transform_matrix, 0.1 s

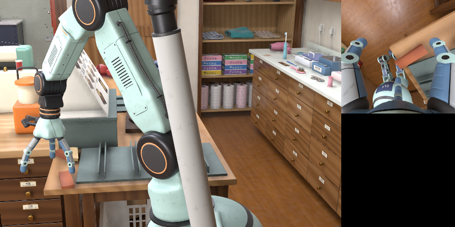R 323 -257 71, 8 5 -100, -80 -60 -9, 142, tips 0 -79 146, 69 40 147, -69 40 147. Base. Camera -26 1025 633, -1 -95 -30, -100 1 0
matrix: 0.597 -0.798 0.076 0.323 -0.802 -0.595 0.049 -0.257 0.007 -0.090 -0.996 0.071; gripper: 0.142; thumb: 0.000 -0.079 0.146; index: 0.069 0.040 0.147; middle: -0.069 0.040 0.147
base: 0.000 0.000 0.000

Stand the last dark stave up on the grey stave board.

matrix: 0.381 -0.919 0.097 0.314 -0.924 -0.380 0.034 -0.264 0.006 -0.103 -0.995 0.063; middle: -0.068 0.039 0.147
